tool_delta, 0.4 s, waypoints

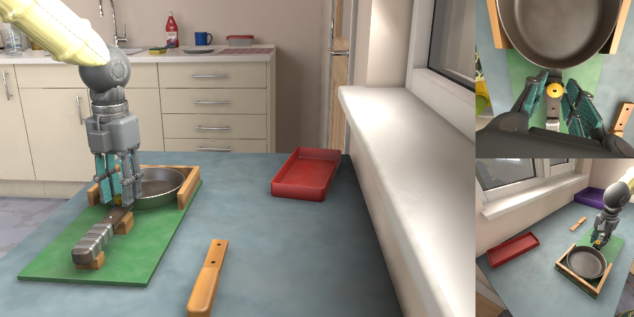R -231 331 768, 0 100 0, 93 0 -37, 37. Camera 409, -1 33 94, 100 3 0

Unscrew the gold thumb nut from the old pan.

R500500499500500500483
